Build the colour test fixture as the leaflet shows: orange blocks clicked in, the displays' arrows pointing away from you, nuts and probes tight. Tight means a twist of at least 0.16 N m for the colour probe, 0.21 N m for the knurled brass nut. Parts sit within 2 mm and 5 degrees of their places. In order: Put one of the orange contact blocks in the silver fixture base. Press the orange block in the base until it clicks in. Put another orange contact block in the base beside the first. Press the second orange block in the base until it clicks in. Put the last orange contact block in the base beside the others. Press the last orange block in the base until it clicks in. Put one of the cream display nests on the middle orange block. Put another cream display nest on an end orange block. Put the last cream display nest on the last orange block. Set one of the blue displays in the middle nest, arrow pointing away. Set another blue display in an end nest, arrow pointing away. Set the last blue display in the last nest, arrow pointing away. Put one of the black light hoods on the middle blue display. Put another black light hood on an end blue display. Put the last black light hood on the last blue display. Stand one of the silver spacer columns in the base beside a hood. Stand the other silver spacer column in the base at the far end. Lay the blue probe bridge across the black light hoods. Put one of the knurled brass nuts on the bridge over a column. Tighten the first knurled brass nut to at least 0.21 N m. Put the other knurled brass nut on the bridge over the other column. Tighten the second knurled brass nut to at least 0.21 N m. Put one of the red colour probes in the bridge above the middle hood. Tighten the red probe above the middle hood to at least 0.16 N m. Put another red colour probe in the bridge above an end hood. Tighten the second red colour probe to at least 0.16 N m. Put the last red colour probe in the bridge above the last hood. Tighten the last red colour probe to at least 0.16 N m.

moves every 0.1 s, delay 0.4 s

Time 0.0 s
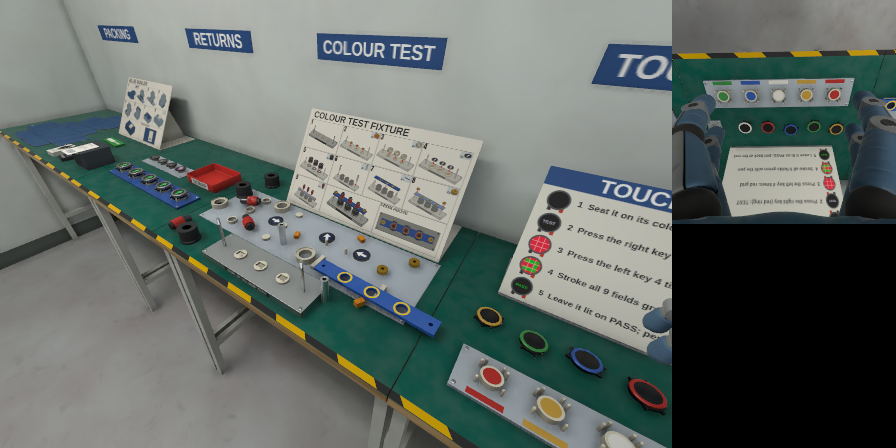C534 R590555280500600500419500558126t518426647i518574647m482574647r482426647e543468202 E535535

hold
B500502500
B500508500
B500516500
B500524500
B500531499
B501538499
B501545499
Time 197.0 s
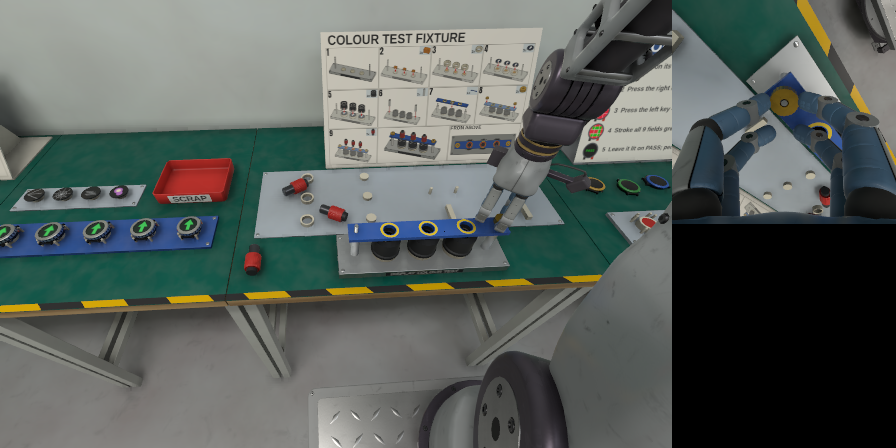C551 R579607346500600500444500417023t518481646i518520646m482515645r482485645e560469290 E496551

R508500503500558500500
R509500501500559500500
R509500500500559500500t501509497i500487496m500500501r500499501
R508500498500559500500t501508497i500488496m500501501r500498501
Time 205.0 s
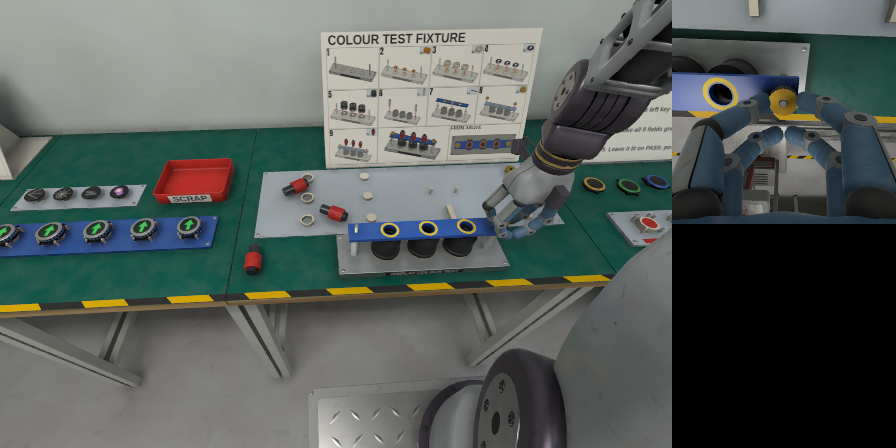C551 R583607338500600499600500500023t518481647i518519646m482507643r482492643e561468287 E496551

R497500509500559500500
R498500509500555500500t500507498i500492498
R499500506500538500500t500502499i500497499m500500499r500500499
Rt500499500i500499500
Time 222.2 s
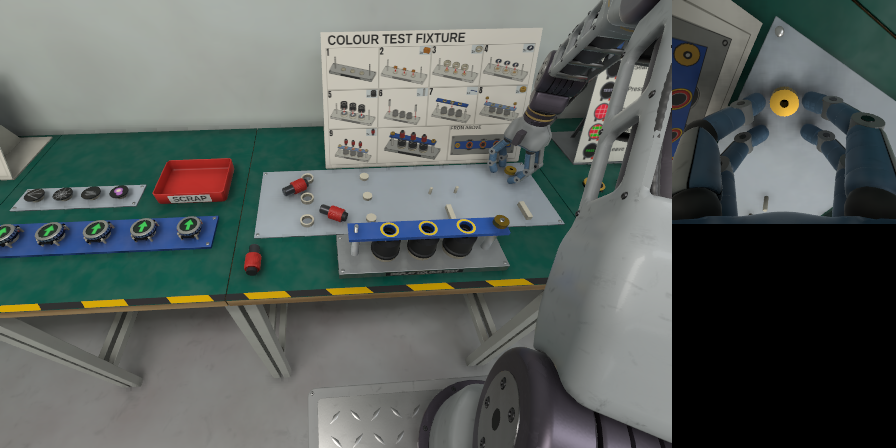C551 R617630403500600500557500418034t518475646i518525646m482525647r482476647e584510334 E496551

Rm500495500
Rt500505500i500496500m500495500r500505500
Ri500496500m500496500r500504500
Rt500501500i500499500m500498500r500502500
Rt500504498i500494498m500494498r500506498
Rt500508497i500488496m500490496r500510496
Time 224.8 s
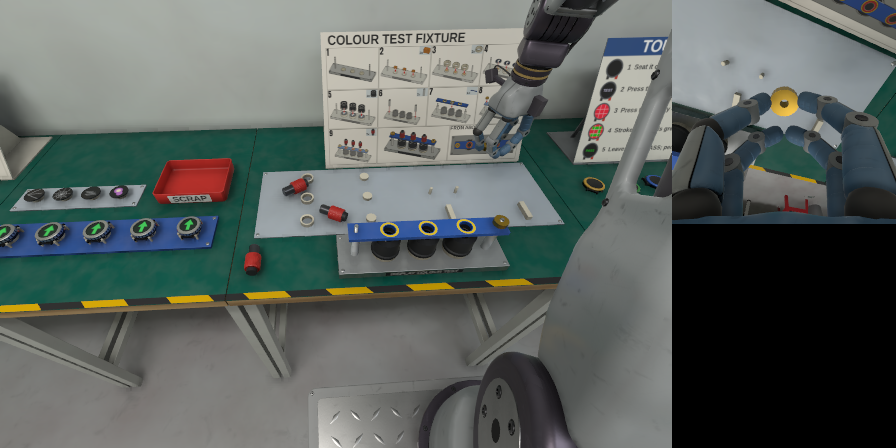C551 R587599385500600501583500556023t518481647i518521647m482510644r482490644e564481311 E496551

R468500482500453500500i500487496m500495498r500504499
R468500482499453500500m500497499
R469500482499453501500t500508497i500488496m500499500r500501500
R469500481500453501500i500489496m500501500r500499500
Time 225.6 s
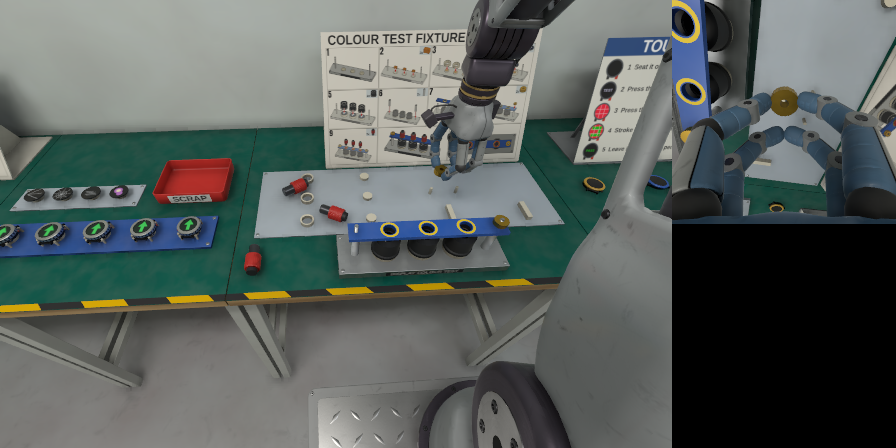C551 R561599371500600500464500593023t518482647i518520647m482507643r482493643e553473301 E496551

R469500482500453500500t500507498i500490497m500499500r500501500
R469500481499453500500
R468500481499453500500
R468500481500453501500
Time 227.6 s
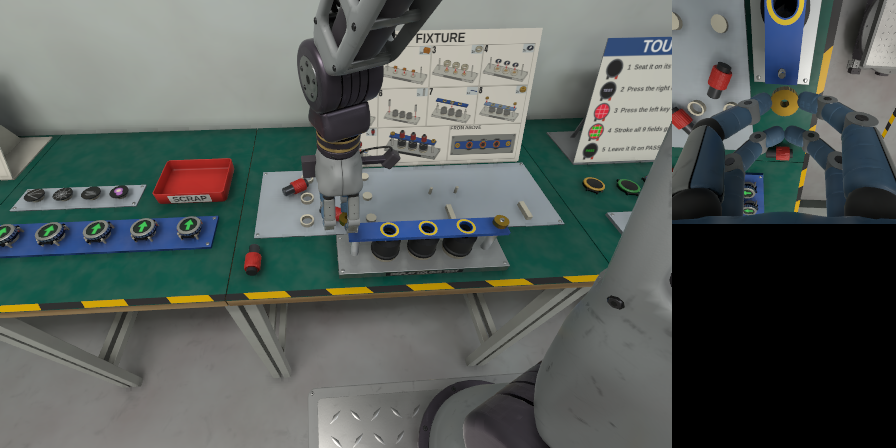C551 R504599339500600500514500401023t518482647i518520646m482508644r482493644e533467281 E496551

R510502503
R512505504t500504499i500493498r500500499
R510507503i500495498m500501500r500499500
R506509502m500502500r500498500
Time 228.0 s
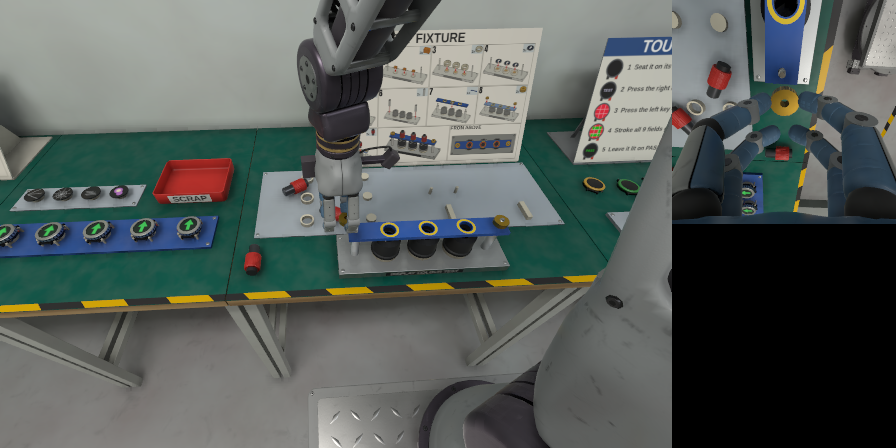C551 R504599339500600500514500401024t518481647i518521647m482512646r482487646e533467281 E496551

R503508500501500499500t500503499i500496499m500503500r500497501
R501509500t500502499i500496499
R500509500t500504499i500494499m500499500r500500501
R499508500t500505498i500491497m500496499r500503499
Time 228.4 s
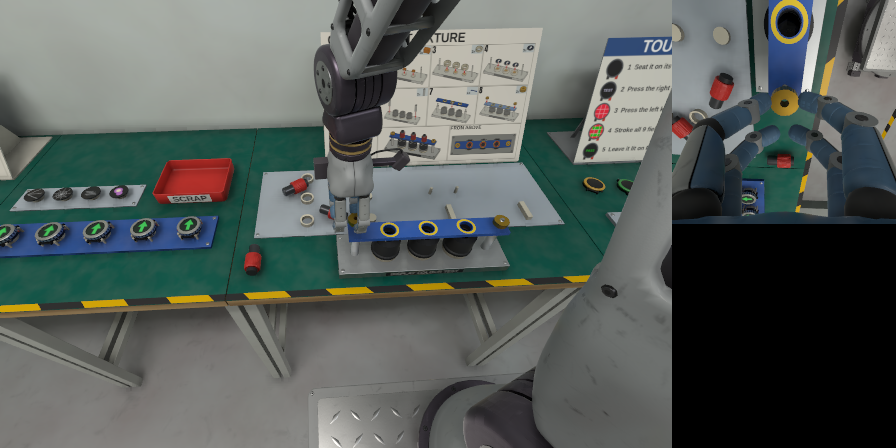C551 R508601340499600500514500401024t518481647i518521647m482512645r482487645e534467283 E496551

Rt500507497i500488496m500493498r500507497
R500501500t500506498i500490497m500496499r500505498
Rt500505498i500491497m500499499r500502499
Rm500501500r500499500
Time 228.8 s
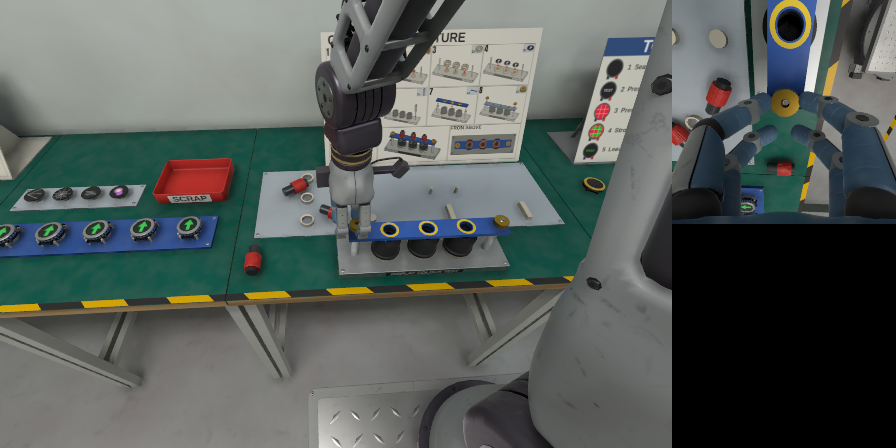C551 R509606340500600500514500401024t518482647i518521647m482513645r482486646e532468286 E496551

R500500503500513500500t500504499i500492498m500502501r500498501
R501500506500536500500
R502500508500552501500t500506498i500490497m500499500r500501500
R503500508500558501500
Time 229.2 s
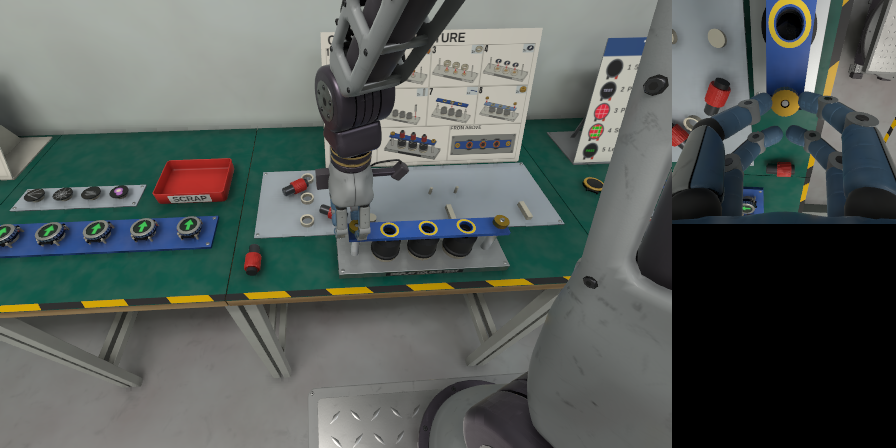C551 R509606340500600500514500401023t518482647i518521647m482509644r482491644e532468286 E496551

R505500507500559500500t500504499i500491498m500500499r500500499
R506500506500559500500t500503499i500493498m500502500r500498500
R507500505500558500500m500503501r500497501
R508500503500558500500
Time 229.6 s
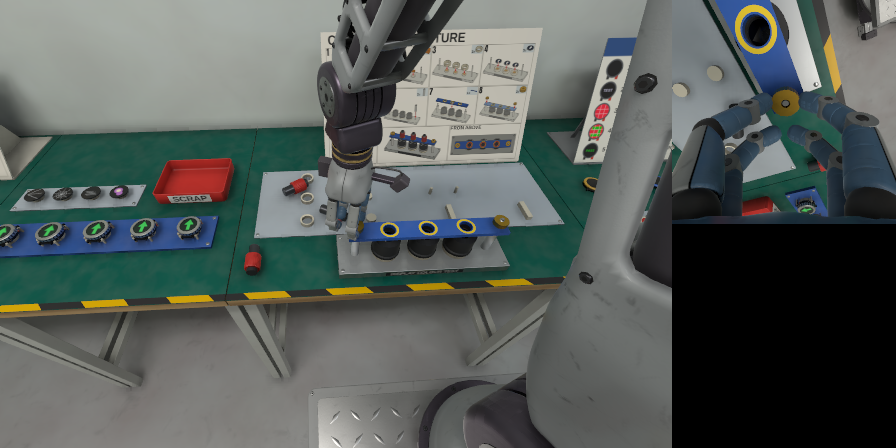C551 R509606342500600500458500409023t518482647i518521647m482510645r482490644e532469288 E496551

R508500501500559500500t500505498i500491497m500499500r500501500
R508500499500559500500t500506498i500490497m500497499r500503499
R508500497500558500500
R507500496500558500500t500508498i500490497m500497499r500503499
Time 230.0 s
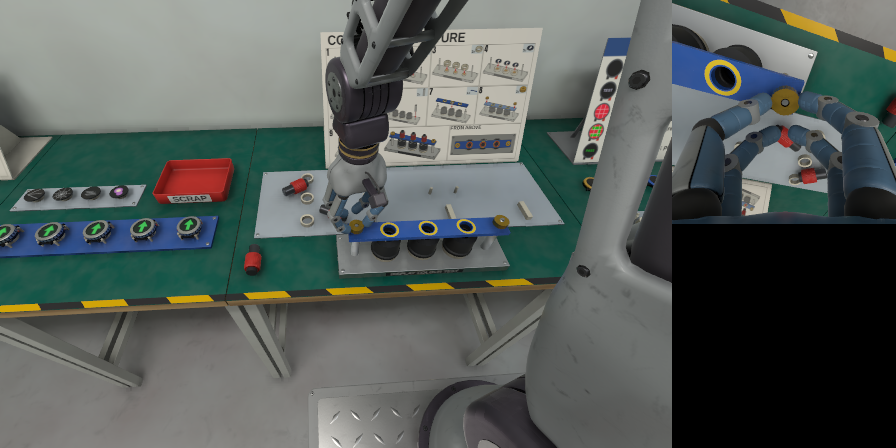C551 R513606344500600500401500486024t518482647i518521647m482512645r482488645e534469289 E496551

R506500494500559501500i500491497
R504500493500559501500t500507498i500492498m500499500r500500501
R502500492500559500500t500506498i500494499m500502501r500498501
R501500492500558500500t500505498i500496499m500504501r500496501
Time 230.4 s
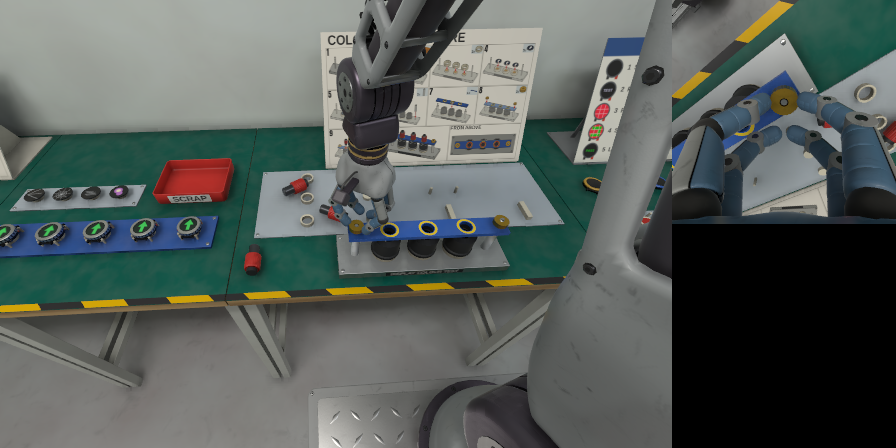C551 R516606344500600500419500559023t518481647i518520646m482510644r482490644e535469288 E496551

R499500492500558500500t501504498i500497499m500505501r500496501
R497500493500559500500t501504499m500504501r500496501
R495501494500559500500t501505498i500496498m500501500r500499500
R493500495500559500500t500509497i500492497m500495498r500504498
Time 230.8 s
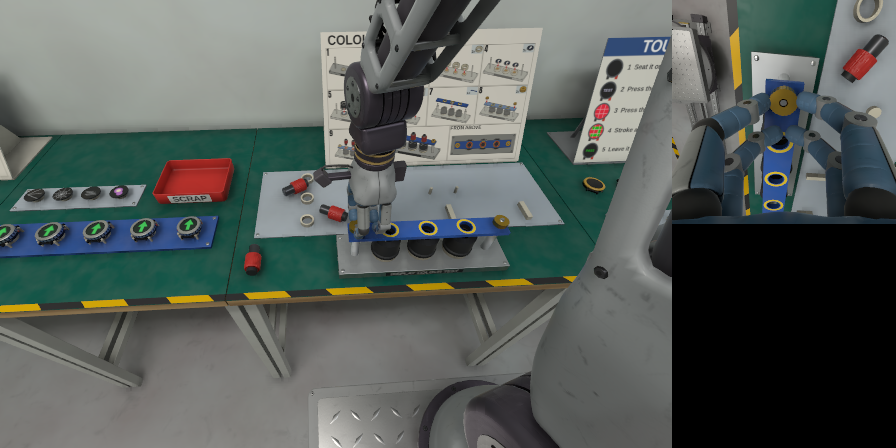C551 R517606340500600500494500600023t518481647i518520647m482509644r482490645e536468286 E496551

R492500496500559500500t500512496i500489496m500492497r500508497
R492500498500558500500t500512496i500488496m500492497r500508497
R491500500500558501500i500487496
R491500502500559500500t500510496i500488496m500498499r500502499
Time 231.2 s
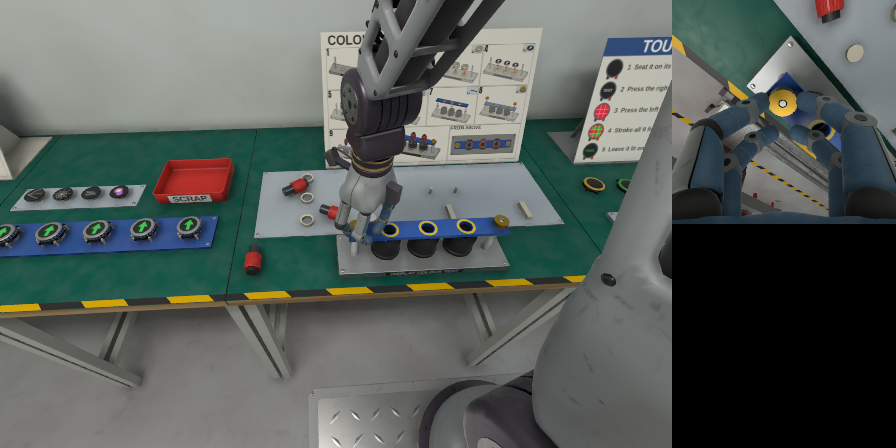C551 R515606337500600500581500559023t518480647i518519646m482512645r482487645e535467284 E496551

R492500503500559500500t500508497i499490497m500501500r500500501
R493500505500559500500t500507498i499492498m500502501r500498501
R494500505500548500500t500503499i500496499m500501500r500499500
R497500504500527500500t501500500i500499500m500499500r500501499
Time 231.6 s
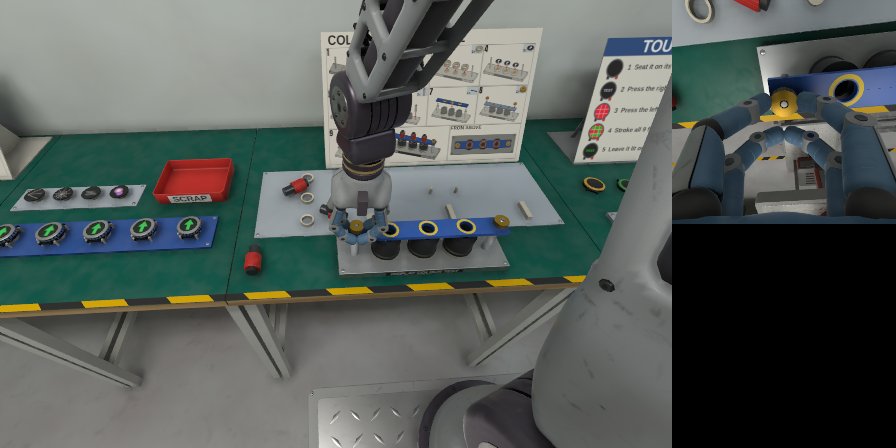C551 R512606336499600500599500486022t518482647i518520646m482507643r482493643e534467284 E496551

R500500500500498500500t500499500i500500499m500499500r500500499
R504501496500467500500t500499500m500500499
R507501495501447500500t500499500i500500499m500501500r500499500
R508500496501441500500t500499500i500501500m500502500r500498500
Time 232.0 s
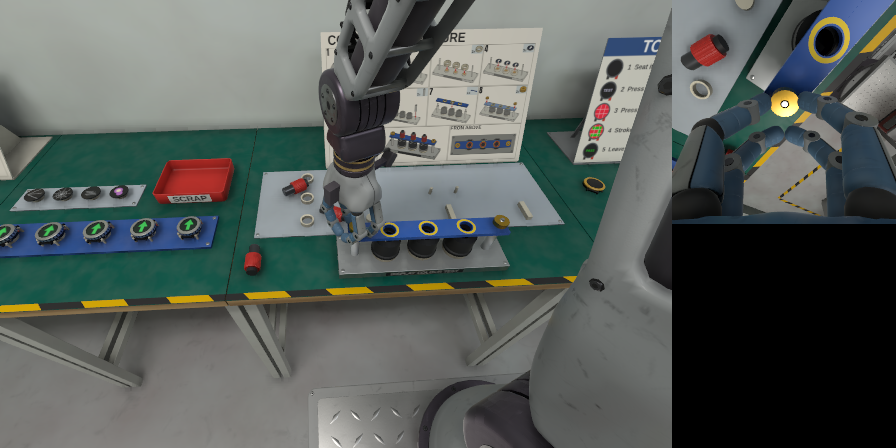C551 R510606338500600500562500422024t518481647i518521647m482508643r482492643e533468285 E496551

R509500497500441500500t500496500i500504501m500505501r500496501
R509500500500441500500t500496499i500504500
R509500502500441500500i500502500m500503500r500497500
R508500504500440499500t500500499m500505501r500494501
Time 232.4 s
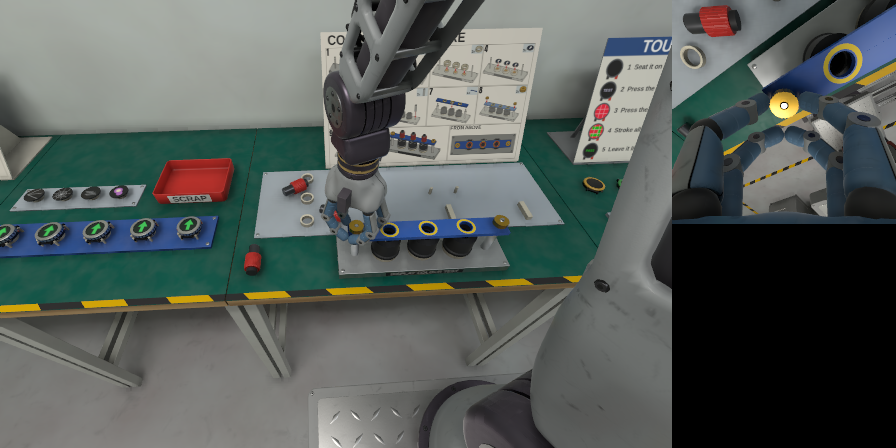C551 R511606336500600501593500464026t518479647i518521646m482508643r482492643e534467284 E496551

R507500506500440499500t500501500i500499500m500508502r500492502
R505500507500441500500i500498501m500509503r500491503
R504500508500441500500i500498500m500507502
R502500509500441500500r500496501
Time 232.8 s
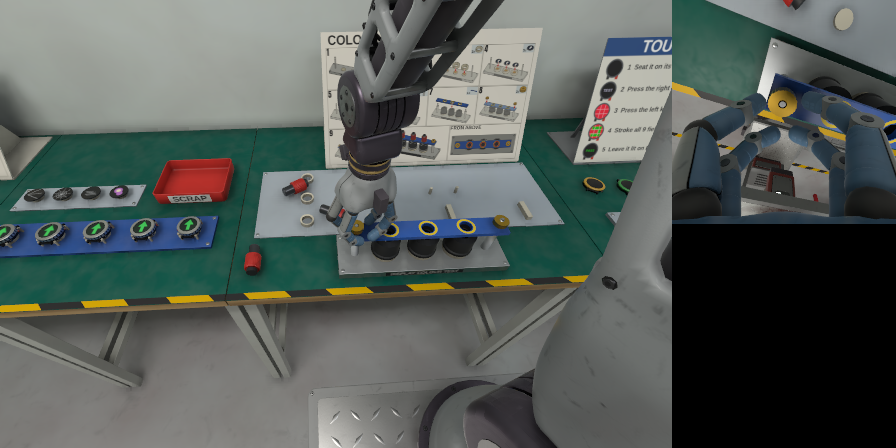C551 R515606336499600500587501550033t518476646i518525646m482512643r482488643e535467284 E496551

R500500509500441500500
R498500509501441500500m500501500
R496500508501440500500
R494500507500440500500r500499500
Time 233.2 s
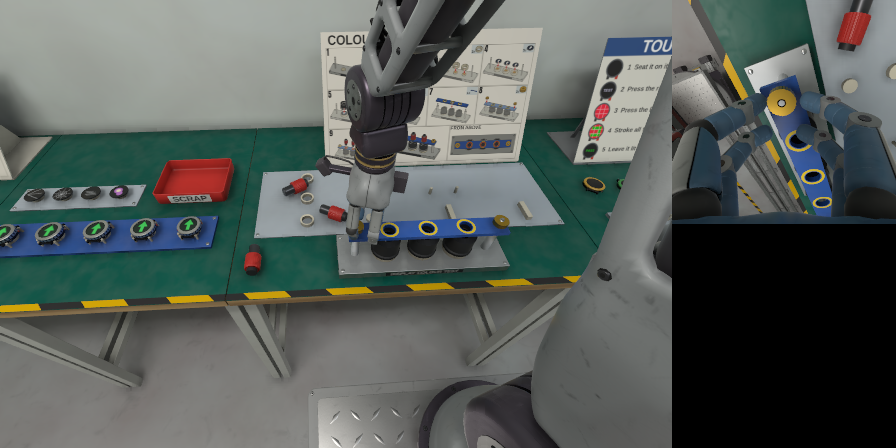C551 R517606340500600500515500599031t518477646i518523647m482521646r482479646e536468286 E496551

R492500505500441499500m500501500
R492500503500441500500
R492500502500441500500
R491500500500441500500
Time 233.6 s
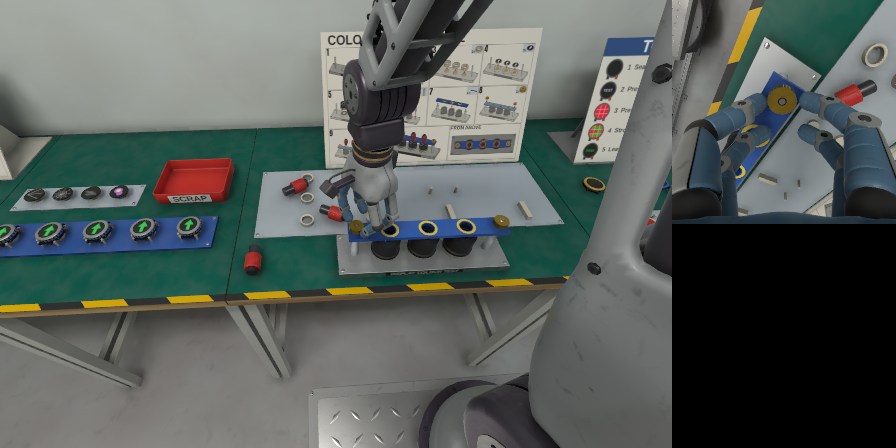C551 R516606343500600500432500573030t518477646i518523646m482522646r482478646e535468288 E496551

R491500498500441500500
R492500496500441500500
R493500495500441500500
R494500493501441500500
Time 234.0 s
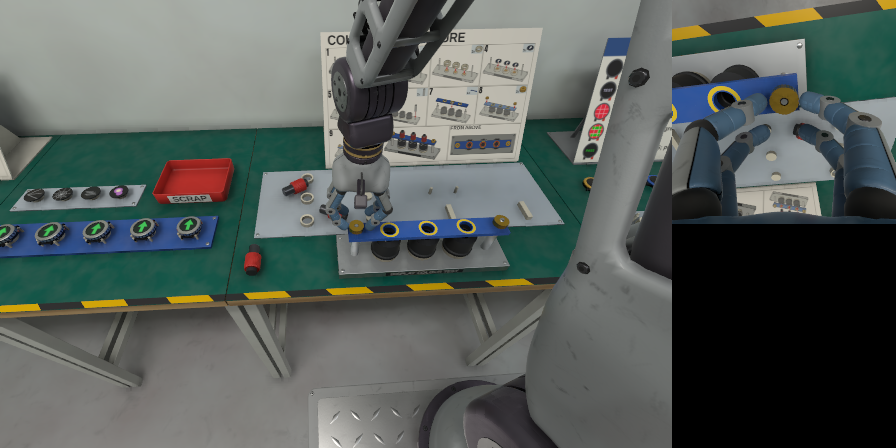C551 R513606345500600500400500493030t518477646i518523646m482523646r482477646e534469289 E496551

R496500492500441500500t500503500i500497500m500497500r500503500
R498500491500440500500t500504500i500496500m500496500r500504500
R500500493500454500500t500504500i500496500r500504500
R500500497500478500500t500504500i500501500m500496500r500504500
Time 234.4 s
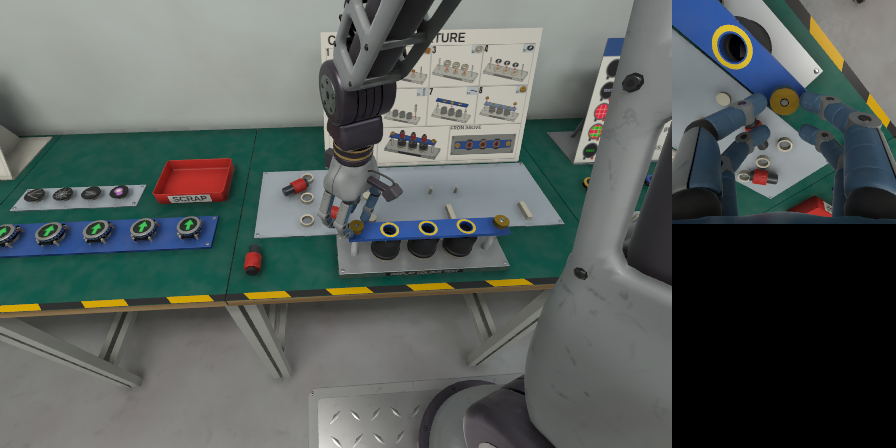C551 R509606342500600500452500412030t518477646i518523646m482523646r482477646e532469288 E496551

Rt500502499i500495498m500497499r500503499
R500500500t500505498i500489496m500492497r500508497
Rt500507497i500485495m500490496r500510496
R500500502500513500500
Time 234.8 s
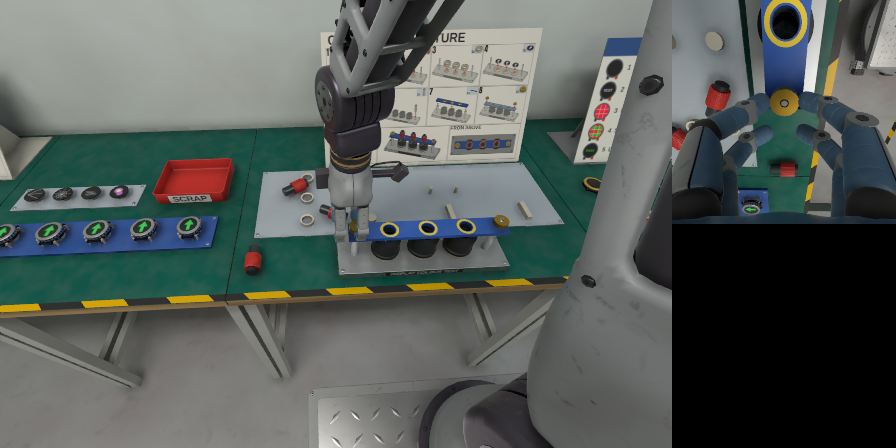C551 R509606340500600500513500401026t518480646i518521647m482520646r482481646e532468287 E496551

R500500506500536500500t500509497i500486496m500494498r500506498
R502500508500553500500
R503500509500558500500i500486496
R505500508500559500500m500499500
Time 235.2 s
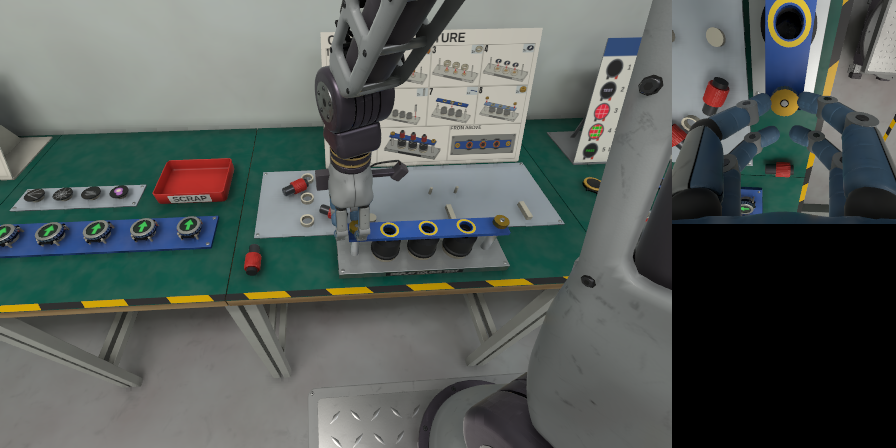C551 R509606340500600500512500401023t518481646i518520646m482511643r482489643e532468287 E496551

R506500507500559500500
R507500505500558500500
R508500503500558500500
R509500501500559500500
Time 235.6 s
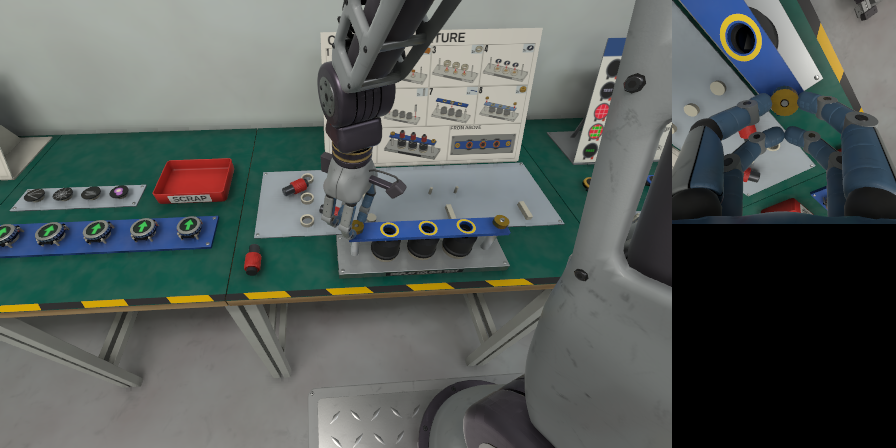C551 R510607343500600500439500421023t518482646i518520646m482508642r482493642e532469289 E496551

R509500500500559500500
R508500498500558500500
R507500496500558500500
R506500494500559500500
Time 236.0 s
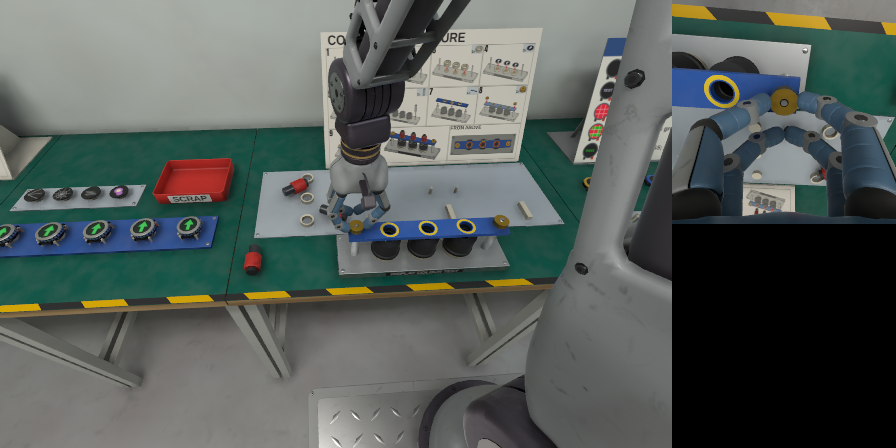C551 R514607344500600499400500508022t518482646i518520646m482507642r482493642e534469290 E496551

R505500493500559500500
R503500492500559500500
R501500492500559500500
R499500492500558500500
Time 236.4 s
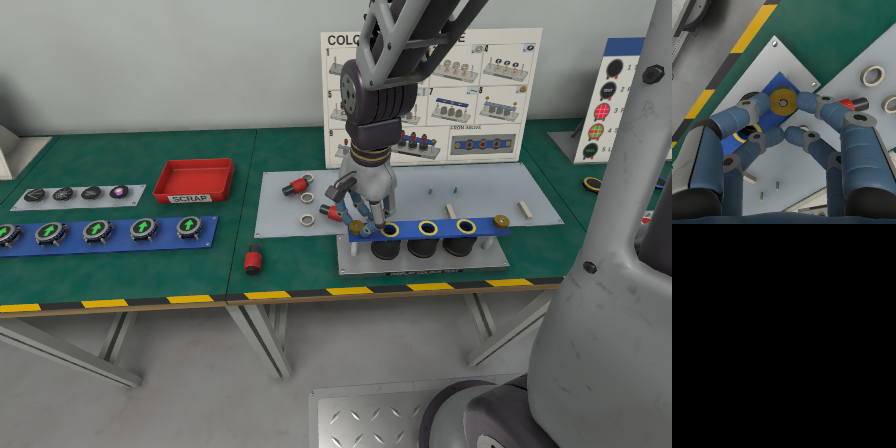C551 R516607343500600499434500575022t518481646i518519646m482507642r482493642e535469289 E496551

R498500492500558500500
R496500493500559500500
R494500494500559500500
R492500495500559500500
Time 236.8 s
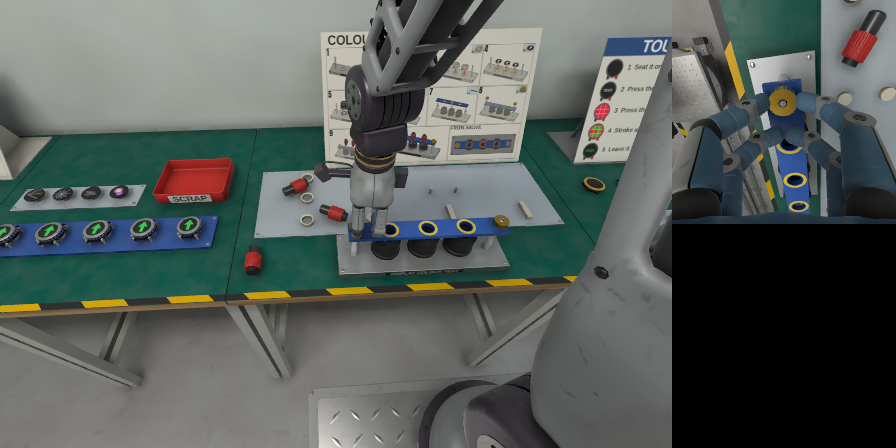C551 R517607339500600500516500599022t518480646i518518646m482507642r482493642e536468286 E496551

R491500497500559500500
R491500499500559500500
R491500501500558500500
R491500503500558500500
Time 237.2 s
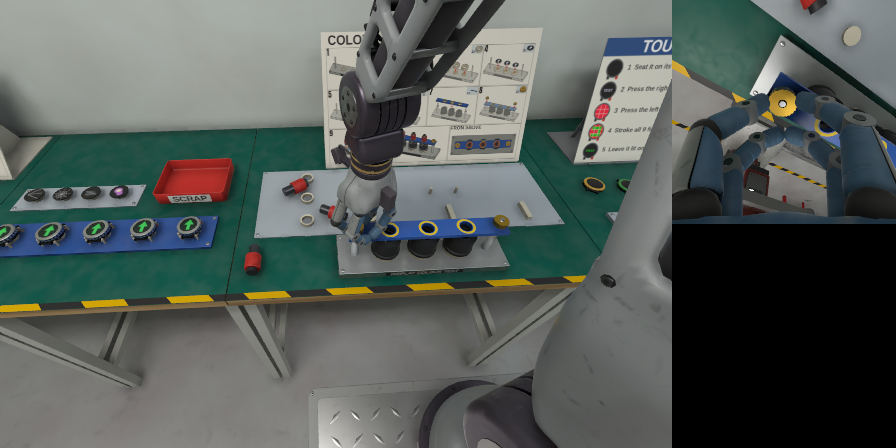C551 R515607336500600500586500550022t518480646i518518646m482507642r482493642e536467284 E496551

R492500505500559500500
R494500505500548501500t500505499i500493498
R497500503500528501500t500499500i500499500
R500500500500498500500i500499500m500501500r500499500
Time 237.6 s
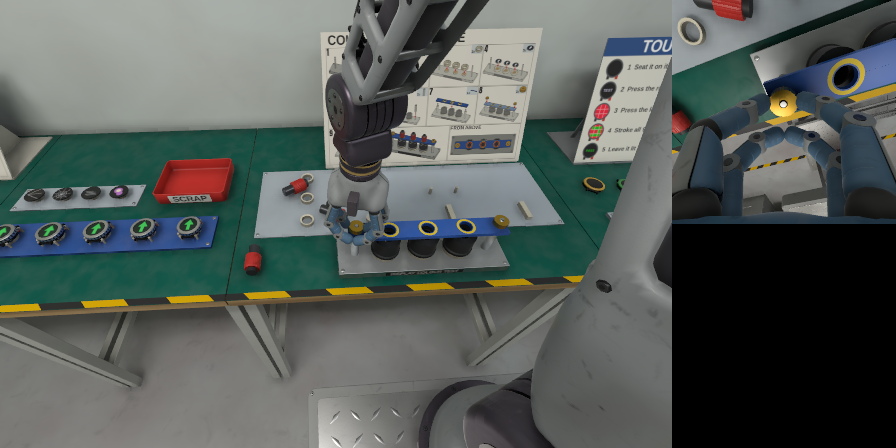C551 R511607336500600500594500465022t518481646i518519646m482507642r482493642e534467284 E496551

R504500497500466500500t500499500i500500499
R507500496500447500500t500499500i500500499m500502500r500498500
R508500496500442500500t500498500i500500499m500502500r500498500
R509501497500441500500t500497500i500502500m500503500r500497500
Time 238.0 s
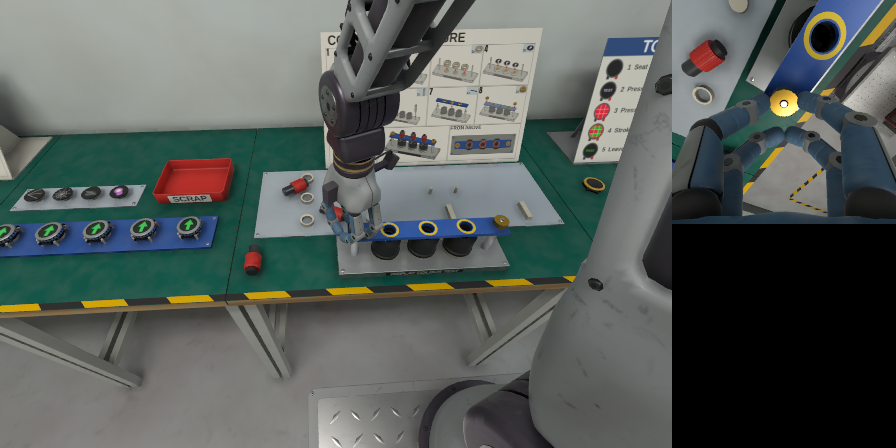C551 R510607338500600500561500421025t518480647i518520647m482507642r482493642e533468285 E496551

R509501500500440500500i500503500
R509500503501440500500t500499500i500502500m500504501r500496501
R508500504501441500500t500501500m500508503r500492503
R507500505500441499500m500509503r500491503
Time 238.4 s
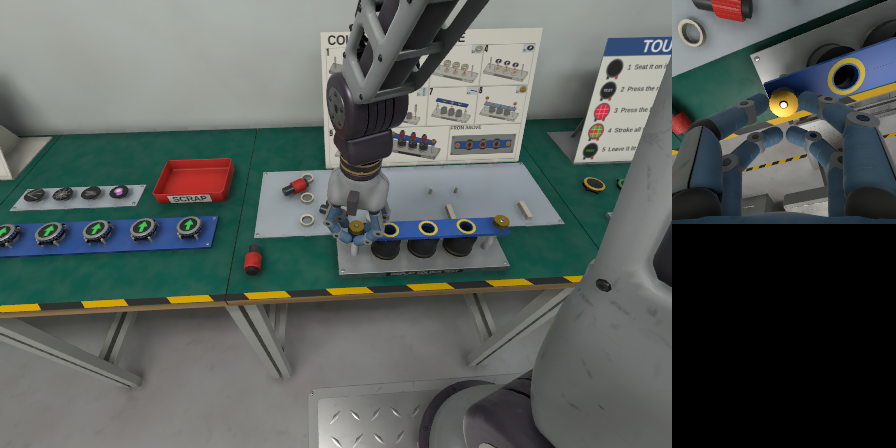C551 R513607336500600500600500496028t518478647i518521646m482510642r482490642e534467284 E496551

R505500507500441499500m500508503r500492503
R504500508500441500500t501500500m500505502r500495502
R502500509500441500500m500503501r500497501
R500500509500440500500
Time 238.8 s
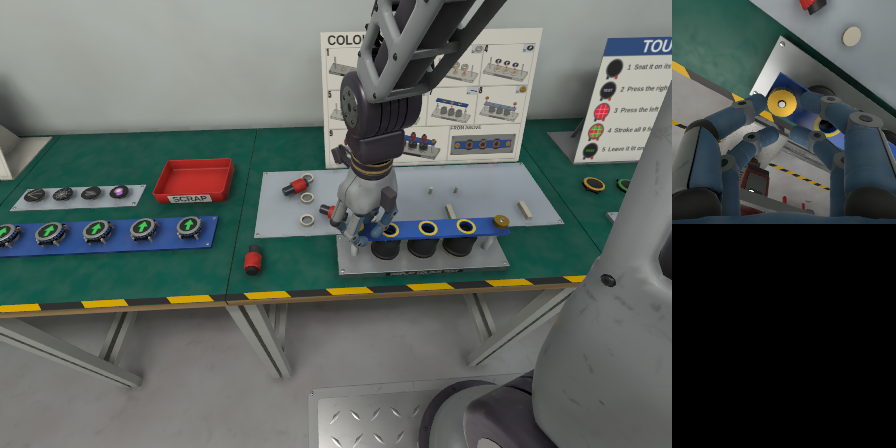C551 R516607337500600500573500568031t518477647i518523646m482515644r482485644e536467284 E496551

R498500509500440500500
R496500508500441500500
R494500507501441500500m500501500r500499500
R493500505501441500500
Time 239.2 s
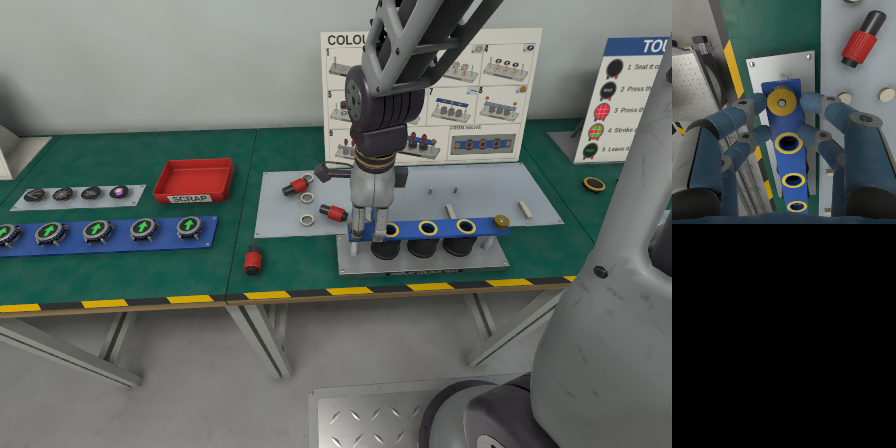C551 R517607341500600500493500600031t519477647i518523646m482521646r482479646e536468286 E496551

R492500504500441500500
R491500502500441499500
R491500500500440500500
R491500498500440500500
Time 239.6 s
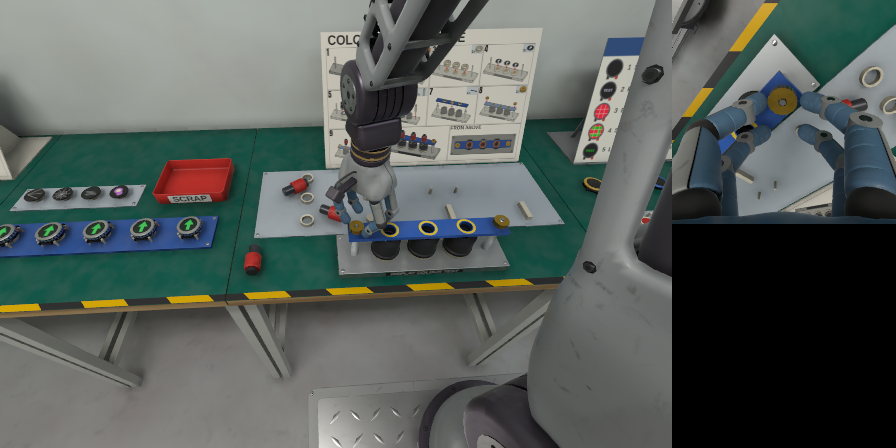C551 R516607344500600500418500557030t519477647i518523646m482522646r482478646e535469289 E496551

R492500496500441500500
R493500494500441500500
R495500493500441500500
R496500492501441500500t500503500i500497500m500497500r500503500
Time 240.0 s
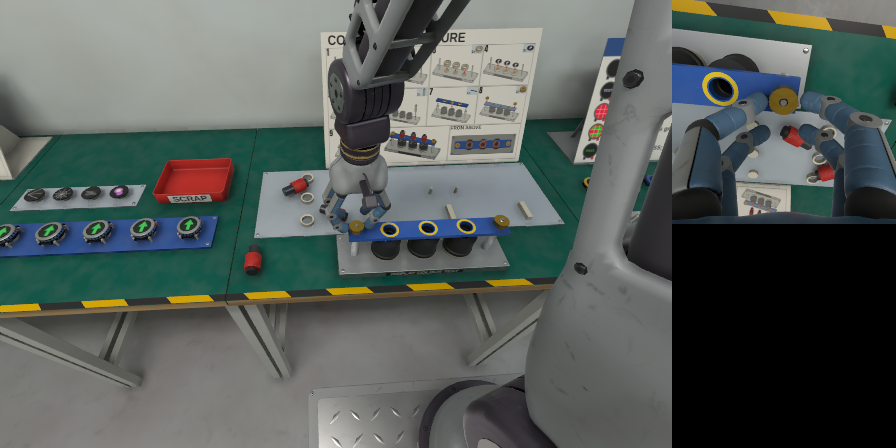C551 R512607345500600500404500471030t519477647i518523646m482523646r482477646e533469290 E496551

R498500491500441500500t500505500i500496500m500495500r500504500
R499500493500454500500t500505500i500496500r500504500
R500500497500478500500t500501500i500499500m500499500r500501500
Rt500503498i500494498m500496498r500504498
